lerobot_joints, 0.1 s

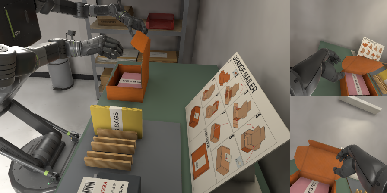R joints 86 42 -106 129 -17 -79 121, 507 -68 1032, 73 33 -60, 66 -13 74, 28, tips 15 25 124, 21 68 125, 4 69 125, -13 70 122, -28 71 109. L joints 47 63 -44 103 83 -32 61, 554 216 1022, 18 -86 -48, -98 -21 0, 35, tips 15 -21 124, 21 -72 125, 4 -72 125, -12 -73 122, -28 -75 109. Torso joints 292. Base. Camera 703 -861 1370, -8 82 -56, 99 10 1
{"right_j1.pos": 86.3, "right_j2.pos": 41.6, "right_j3.pos": -106.1, "right_j4.pos": 129.1, "right_j5.pos": -17.0, "right_j6.pos": -79.3, "right_j7.pos": 120.7, "right_grip.pos": 29, "right_thumb_x.pos": 15.0, "right_thumb_y.pos": 25.5, "right_thumb_z.pos": 124.2, "right_index_x.pos": 21.2, "right_index_y.pos": 68.2, "right_index_z.pos": 125.4, "right_middle_x.pos": 4.1, "right_middle_y.pos": 68.9, "right_middle_z.pos": 125.4, "right_ring_x.pos": -12.5, "right_ring_y.pos": 69.7, "right_ring_z.pos": 121.8, "right_little_x.pos": -27.6, "right_little_y.pos": 70.6, "right_little_z.pos": 108.9, "left_j1.pos": 47.4, "left_j2.pos": 62.6, "left_j3.pos": -44.0, "left_j4.pos": 103.3, "left_j5.pos": 82.5, "left_j6.pos": -31.6, "left_j7.pos": 60.7, "left_grip.pos": 37, "left_thumb_x.pos": 14.8, "left_thumb_y.pos": -21.5, "left_thumb_z.pos": 124.5, "left_index_x.pos": 21.3, "left_index_y.pos": -71.7, "left_index_z.pos": 125.1, "left_middle_x.pos": 3.8, "left_middle_y.pos": -72.3, "left_middle_z.pos": 125.2, "left_ring_x.pos": -12.3, "left_ring_y.pos": -72.6, "left_ring_z.pos": 121.8, "left_little_x.pos": -27.5, "left_little_y.pos": -74.7, "left_little_z.pos": 109.5, "t1.pos": 292.2, "forward.pos": 0.0, "left.pos": 0.0, "turn_left.pos": 0.0}

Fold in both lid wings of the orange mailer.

{"right_j1.pos": 88.9, "right_j2.pos": 53.3, "right_j3.pos": -102.4, "right_j4.pos": 129.2, "right_j5.pos": -5.0, "right_j6.pos": -60.4, "right_j7.pos": 124.7, "right_grip.pos": 33, "right_thumb_x.pos": 15.0, "right_thumb_y.pos": 23.5, "right_thumb_z.pos": 124.2, "right_index_x.pos": 21.1, "right_index_y.pos": 70.1, "right_index_z.pos": 125.2, "right_middle_x.pos": 4.1, "right_middle_y.pos": 71.0, "right_middle_z.pos": 125.2, "right_ring_x.pos": -12.5, "right_ring_y.pos": 70.8, "right_ring_z.pos": 121.7, "right_little_x.pos": -27.6, "right_little_y.pos": 72.8, "right_little_z.pos": 108.9, "left_j1.pos": 48.9, "left_j2.pos": 60.2, "left_j3.pos": -44.3, "left_j4.pos": 101.3, "left_j5.pos": 80.6, "left_j6.pos": -32.5, "left_j7.pos": 61.9, "left_grip.pos": 38, "left_thumb_x.pos": 14.9, "left_thumb_y.pos": -22.0, "left_thumb_z.pos": 124.5, "left_index_x.pos": 21.3, "left_index_y.pos": -71.7, "left_index_z.pos": 125.1, "left_middle_x.pos": 3.8, "left_middle_y.pos": -71.6, "left_middle_z.pos": 125.1, "left_ring_x.pos": -12.3, "left_ring_y.pos": -72.7, "left_ring_z.pos": 121.7, "left_little_x.pos": -27.6, "left_little_y.pos": -74.1, "left_little_z.pos": 109.5, "t1.pos": 292.2, "forward.pos": 0.0, "left.pos": 0.2, "turn_left.pos": 0.0}
